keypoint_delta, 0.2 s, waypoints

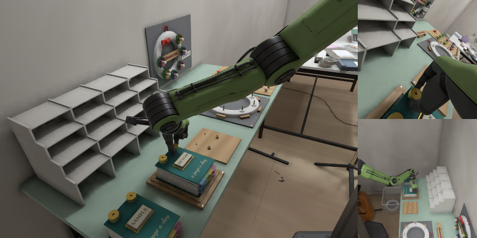R -35 439 547, 1 100 5, 27 -6 96, 12, tips 15 28 125, 16 65 125, 6 44 63, -10 43 55. Base. Camera 518, -3 53 85, 100 5 0

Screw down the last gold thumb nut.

R496499502522500493493500504t500499500i500501500m500500500r500500500 B500500500
